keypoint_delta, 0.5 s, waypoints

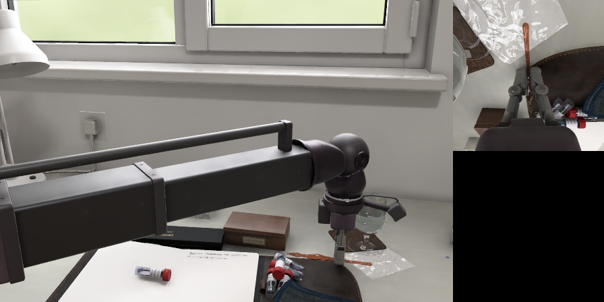R 201 442 749, 0 100 2, -17 2 -99, 5. Camera 459, 0 30 95, 100 1 0

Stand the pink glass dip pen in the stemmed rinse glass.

R500450500499499495501499505
